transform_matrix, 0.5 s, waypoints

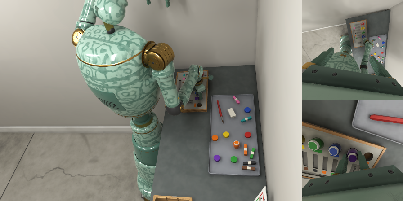R 295 -238 45, 0 1 -100, -59 -81 -1, 30. L 345 -47 637, 0 0 -100, 0 -100 0, 110. Base. Camera -741 -918 1390, 48 51 -72, 53 -82 -23
right matrix: 0.808 -0.589 0.002 0.295 -0.589 -0.808 0.009 -0.238 -0.004 -0.009 -1.000 0.045; gripper: 0.030
left matrix: 1.000 0.001 -0.001 0.345 0.001 -1.000 -0.001 -0.047 -0.001 0.001 -1.000 0.637; gripper: 0.110
base: 0.000 0.000 0.000

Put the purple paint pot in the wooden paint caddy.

right matrix: 0.808 -0.589 0.003 0.295 -0.589 -0.808 0.010 -0.237 -0.003 -0.010 -1.000 0.035; gripper: 0.022
left matrix: 1.000 0.000 -0.001 0.345 0.000 -1.000 -0.001 -0.048 -0.001 0.001 -1.000 0.637
